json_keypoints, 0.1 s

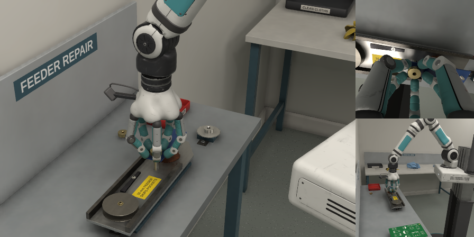R 532 136 86, 0 0 -100, -41 -91 0, 31, tips 0 -24 147, 22 -7 147, 13 19 146, -14 19 147, -22 -7 146. Base. Camera -178 808 725, 60 -62 -50, -71 -70 2
{"arm": {"points": [532.1, 136.2, 205.9, 542.5, 159.6, 86.0, 521.7, 113.1, 85.9], "thumb": [0.0, -23.6, 146.7], "index": [22.0, -7.1, 146.7], "middle": [13.4, 18.7, 146.3], "ring": [-13.8, 19.2, 146.9], "little": [-21.8, -7.2, 146.3]}, "base": [0.0, 0.0, 0.000]}

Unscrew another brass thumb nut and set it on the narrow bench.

{"arm": {"points": [532.1, 136.4, 205.9, 551.7, 152.8, 85.9, 512.5, 120.1, 85.9], "thumb": [0.0, -23.5, 145.8], "index": [21.9, -6.5, 146.9], "middle": [13.5, 19.0, 146.4], "ring": [-13.9, 19.1, 147.0], "little": [-21.4, -7.2, 146.4]}}
